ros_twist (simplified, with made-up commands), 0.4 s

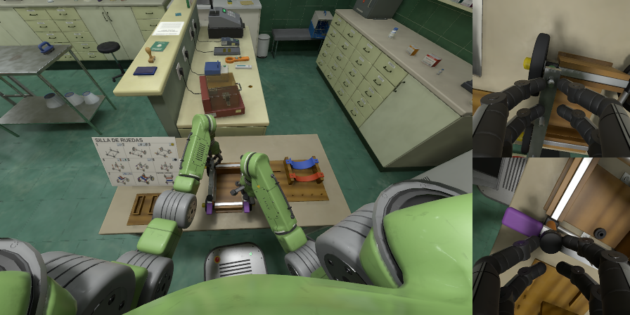R 347 -103 151, 0 0 -100, 91 41 0, 25, tips 19 -20 147, 18 21 147, -18 14 146, -18 -14 146. L 547 50 147, 0 0 -100, 8 -100 0, 12, tips 18 14 147, 18 -14 146, -18 -15 146, -18 15 146. Base. Head -8 56. Camera 103 -10 824, 55 -8 -83, -14 -99 0

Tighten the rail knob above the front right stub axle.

right_twist: {linear: {x: -0.002, y: -0.002, z: 0.000}, angular: {x: 0.00, y: 0.01, z: -0.26}}
right_gripper: {position: 0.005}
right_thumb: {thumb_x: 0.000, thumb_y: 0.069, thumb_z: -0.046}
right_index: {index_x: 0.000, index_y: -0.092, index_z: -0.071}
right_middle: {middle_x: 0.000, middle_y: -0.084, middle_z: -0.063}
right_ring: {ring_x: 0.000, ring_y: 0.086, ring_z: -0.062}
left_twist: {linear: {x: 0.001, y: 0.004, z: 0.000}, angular: {x: -0.01, y: 0.01, z: -0.27}}
left_gripper: {position: 0.005}
left_thumb: {thumb_x: 0.000, thumb_y: 0.002, thumb_z: 0.001}
left_index: {index_x: 0.000, index_y: 0.000, index_z: 0.000}
left_middle: {middle_x: 0.000, middle_y: 0.000, middle_z: 0.000}
left_ring: {ring_x: 0.000, ring_y: -0.002, ring_z: 0.000}
cmd_vel: {linear: {x: 0.000, y: 0.000}, angular: {z: 0.000}}
head: {pan: 0.00, tilt: 0.00}
